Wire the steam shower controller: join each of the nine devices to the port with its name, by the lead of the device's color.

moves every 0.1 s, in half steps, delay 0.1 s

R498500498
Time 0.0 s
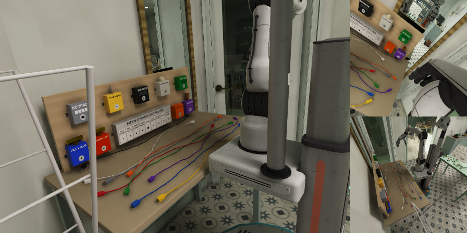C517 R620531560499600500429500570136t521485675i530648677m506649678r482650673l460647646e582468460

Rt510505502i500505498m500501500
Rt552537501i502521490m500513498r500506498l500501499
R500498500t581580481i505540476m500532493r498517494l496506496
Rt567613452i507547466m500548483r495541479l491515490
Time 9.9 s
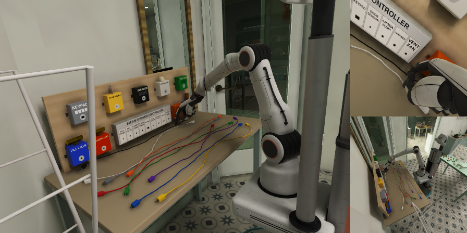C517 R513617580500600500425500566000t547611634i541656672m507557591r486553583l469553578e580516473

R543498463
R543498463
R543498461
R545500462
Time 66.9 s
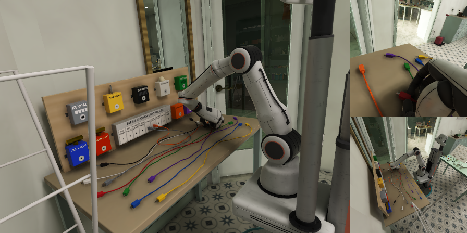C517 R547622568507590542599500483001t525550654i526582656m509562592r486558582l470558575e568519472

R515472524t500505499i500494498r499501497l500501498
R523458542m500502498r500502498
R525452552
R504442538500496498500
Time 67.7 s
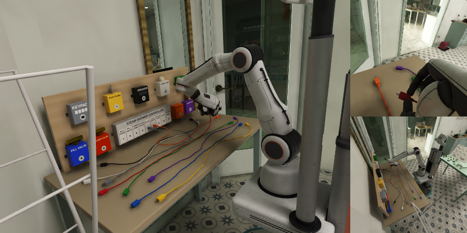C517 R540603573504591542600498496002t524550654i526582657m509564589r485561579l469559572e570517469

R419484433500466492500t502511496i502489495
R419490435500466492500t502512495i502488494
R422494436501468494500
R419496435501466494500
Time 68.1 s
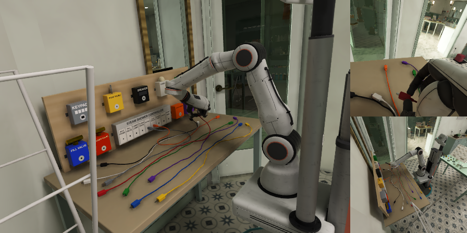C517 R522601559500590543598491520001t525550654i526582657m509564589r485561579l469559572e569515461

R420498437501466494500
R418502437501466494500
R416502439503466495500
R415504442503466495500
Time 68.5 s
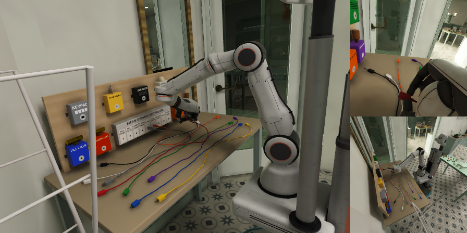C517 R504601546494590544589485544001t524550654i526582657m509564589r485561579l469559572e567515456

R415506444503468495500
R414510446503466495500
R412512450503466495500t502511495i502489494
R410512457503466495500t502513494i502488493
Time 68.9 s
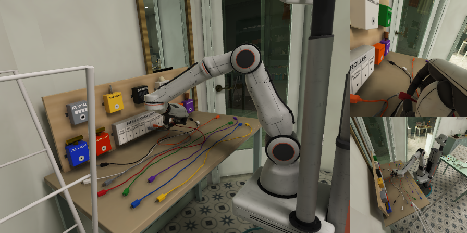C517 R484603535488589544575479563001t524550654i526582657m509564589r485561579l469559572e562516452

R407516464503466495500
R408518478504472497500
R413520493502478500500
R431518510
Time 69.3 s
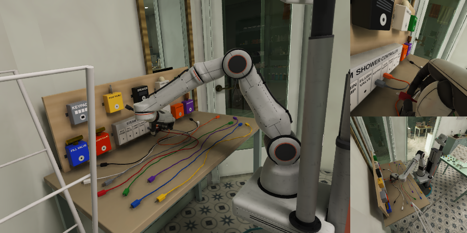C517 R463607529483588544559474576001t524550654i526582656m509564589r485561579l469559572e552521452

R455514519500496502500
R479506517
R496500509
hold
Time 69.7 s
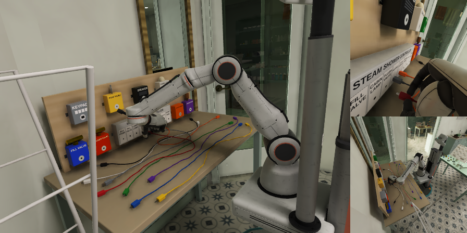C517 R457609532482588544558474577001t524550654i526582656m509564589r485561579l469559572e546524453

R502498502500498502500t502509497i501491496
Rt502505498i501495497r500501499l500500499
hold
Rr500501500
